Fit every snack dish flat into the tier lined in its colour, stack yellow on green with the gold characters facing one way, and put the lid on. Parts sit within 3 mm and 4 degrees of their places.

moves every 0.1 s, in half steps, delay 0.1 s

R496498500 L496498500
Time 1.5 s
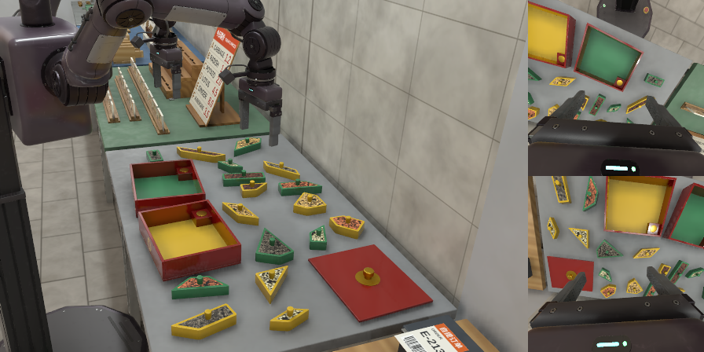C527 R504627543500600500442500581110e439544505 L437628623500600500442500581110e367532655

R496494500 L496494500
R496482500e504484503 L498482500e504484498
R496464500e504466503 L498466500e506468499
R496452500e502456504 L496454500e504458498
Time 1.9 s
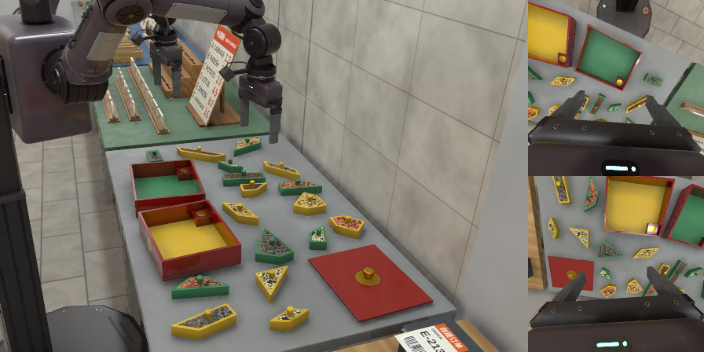C527 R504624543500600500442500581110e439543505 L438625623500600500442500581110e367531655

R496446500e501454508 L496446500e500456496
R496450500e503458506 L496452500e502458498
R498456500e504460503 L496458500e504462500
R498460500e504460503 L496460500e504462498
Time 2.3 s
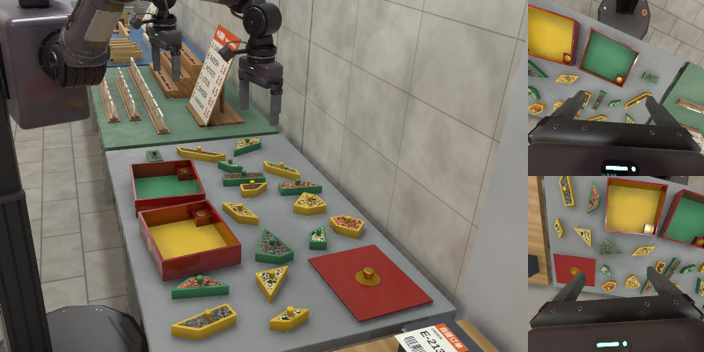C527 R504613543500600500442500581110e439533505 L437614623500600500442500581110e366521655

R498462500e504462503 L498462500e506462497
R496460500e504462503 L496460500e506462497
R496462500e506462501 L496464500e506464499
R496474500e508470499 L496476500e510468501
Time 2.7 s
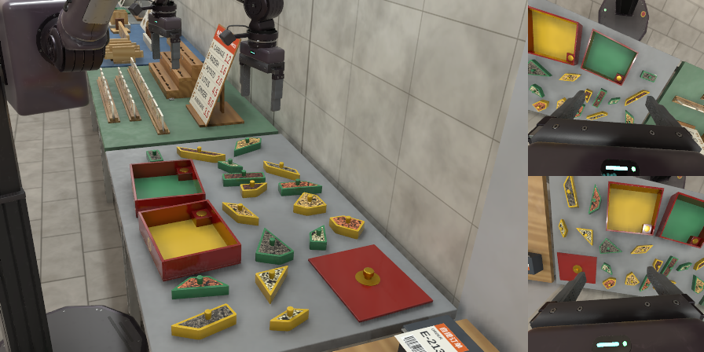C527 R505605543500600500442500581110e439524505 L438605623500600500442500581110e367512655

hold
hold
hold
hold
